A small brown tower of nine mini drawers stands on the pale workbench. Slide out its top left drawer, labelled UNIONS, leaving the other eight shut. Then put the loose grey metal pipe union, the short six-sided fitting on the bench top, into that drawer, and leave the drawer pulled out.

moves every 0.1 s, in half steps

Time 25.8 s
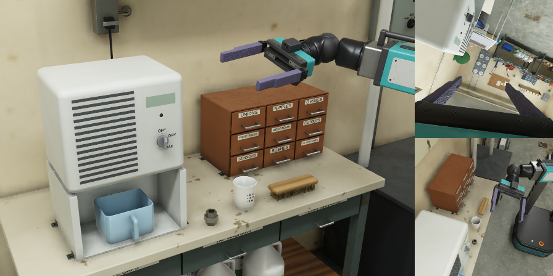C524 R517580524417507445555525421128e596577549

R500500500500500500460
R501506508502502497460
R504518522507506493460
R507534546514510488500
R510550569520516482500
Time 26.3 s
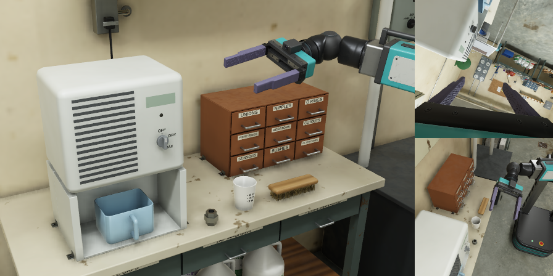C524 R518585531415516450553527419101e598577551

R514566588526520477460
R519578601532524471460
R520584610535526468460
R520584614535528468469
R522584614535528468500
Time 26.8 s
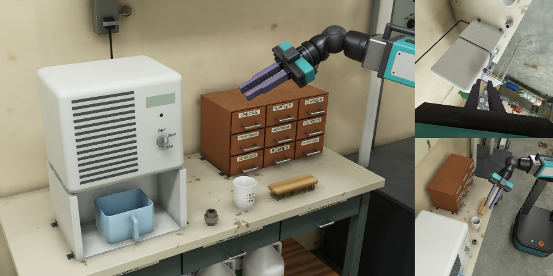C524 R523606559416549479543539418020e602575558

R524582615536526469500
R526580616535526468500
R526580616535528468500
R526580616535528468500
R526578616536528469500
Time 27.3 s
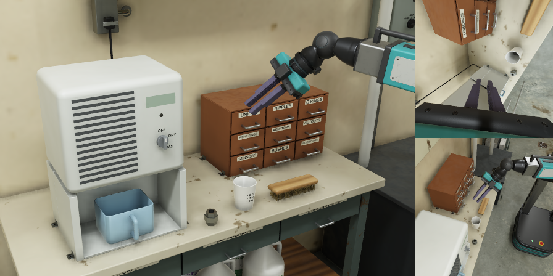C524 R530625587430570513537551423020e598578562

R527576614536528469500
R528574613535528468500
R527570607534526470500
R524562598530522472500
R519548574525518478500
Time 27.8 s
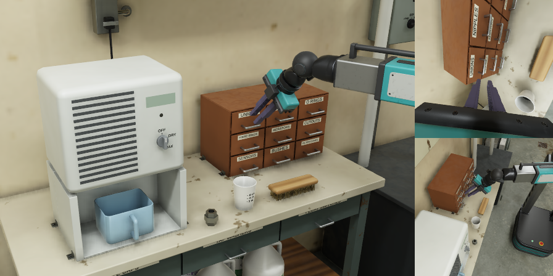C524 R538645618460576551536564433020e587590567

R513534551519514484500
R508520527511510491500
R502510514
hold
R502500501
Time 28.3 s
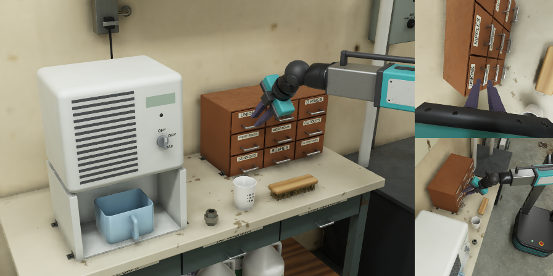C524 R539649624467574559536567435020e582596568

hold
hold
R498502499
R498508506
R499516512
R497524518
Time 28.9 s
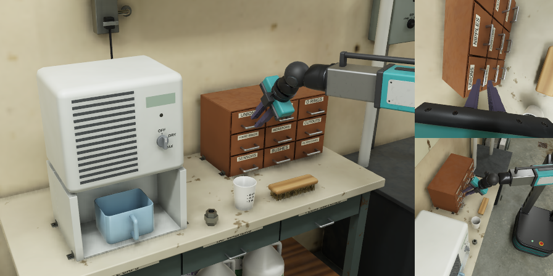C524 R539650625467574559536567435020e582597569

R496528519
R493528520
R492524519
R492520514
R495514511
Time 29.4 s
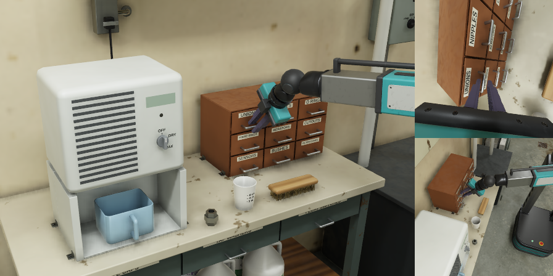C524 R538657630467574559536567435020e580603574

hold
R499502502
R500500500500500500480
hold
hold
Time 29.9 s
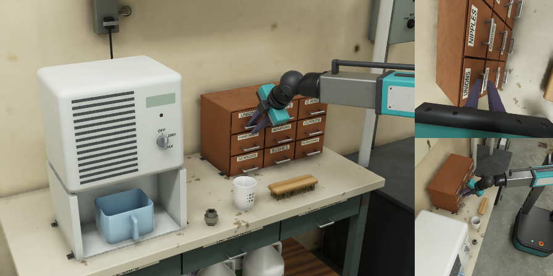C524 R538659631467574559536567435019e580604575

hold
R501502498498500499500
hold
R501504496
R506504487
R513504475
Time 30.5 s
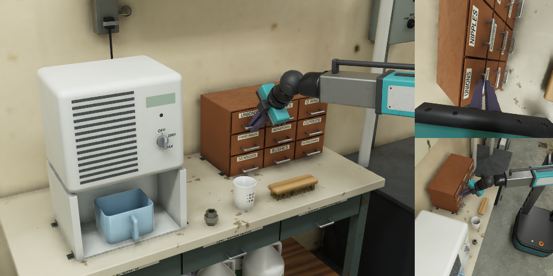C524 R538658631467574559536567436008e580604574

R523504457497500498500
R529504445495500497500
R537504433493500495500
R539504427
R541504424492500497500
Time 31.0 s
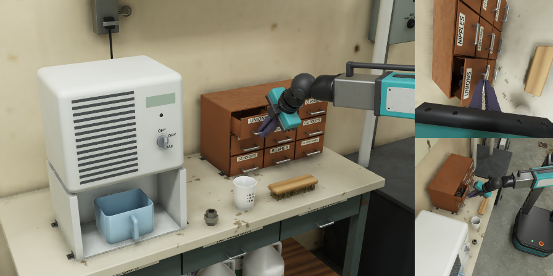C524 R544658619468575557537566434008e588603563

R541504424
R537504431493500495500
R533504440
R526504452495500497500
R519504462494500498512
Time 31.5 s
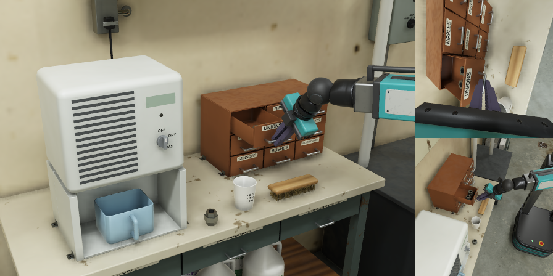C524 R554658602469577555538563433008e596601550

R512504476
R506504485
hold
hold
hold
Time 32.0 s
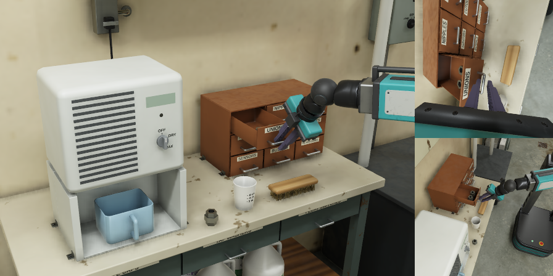C524 R556659599470579554538562431020e598601547

hold
hold
hold
R505484493
R503468485501498498500
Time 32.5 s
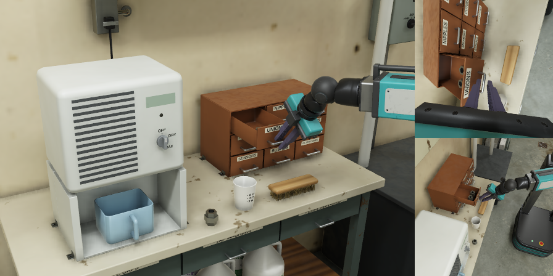C524 R556656598470579553538561431020e598600547

R488470469506486495500
R464482457511472491500
R442496447515460489500
R427508441518450485500
R422514437519446484500
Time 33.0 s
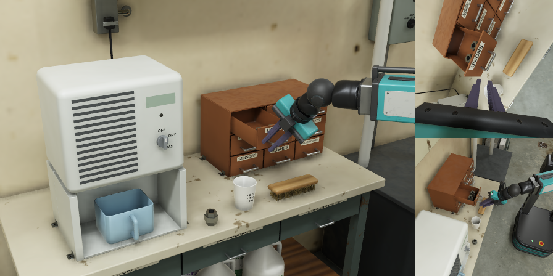C524 R545654586462576552561563452020e594598538

R420514436519446484500
R423514436518448485500
R426516438518448485500
R433518443519446487500
R436520448518446485500
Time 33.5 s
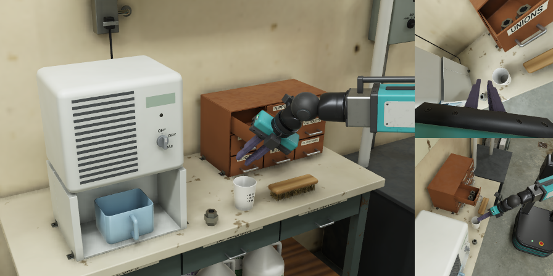C524 R525658570449574544582557499020e584603530

R446522455519446484500
R453526459519446484540
R461528465519448484540
R466530469520448485540
R472532473520446485540
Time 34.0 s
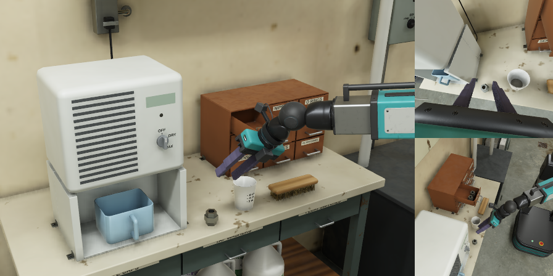C524 R512666559442576529576538553059e577608530

R479536478519446484500
R484538484519446484500
R488538486519446484500
R493540490519446484500
R497542493519446484500
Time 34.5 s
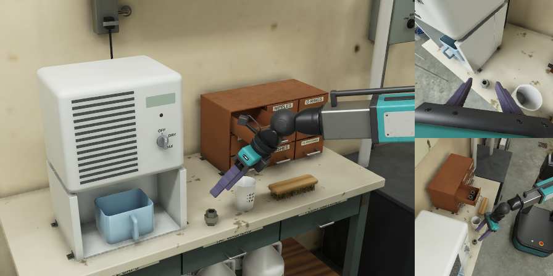C524 R509677555443581513544517588068e572614536

R502544497519448484500
R504542501519450484500
R506534502516458487500
R504524501511468491500
R503514502506482495500
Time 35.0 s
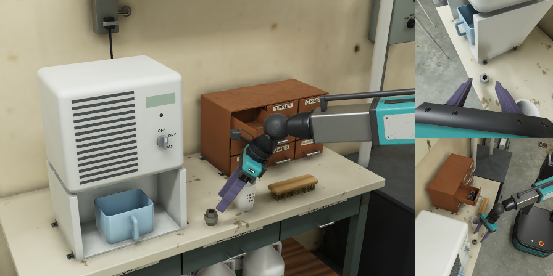C524 R510686555449586504509500600068e568620542

R502508501
hold
hold
hold
R492508501
R483518503
